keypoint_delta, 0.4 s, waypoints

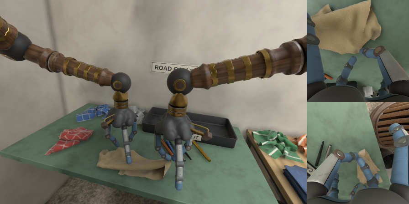R 87 387 445, 0 100 0, -100 0 -9, 0, tips 0 -10 175, 115 0 177, 0 8 174, -116 0 177. L -121 438 588, 0 100 0, -93 0 -37, 19, tips 0 20 179, 142 0 161, 0 -19 179, -144 0 160. Base. Camera 485, 2 36 93, 100 -6 0

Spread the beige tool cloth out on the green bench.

R500500500500500500500500500t500504498i500500500m501495496r500500500 L502521501493501503504501498t500500500i504500496m500500500r497500497 B500500500
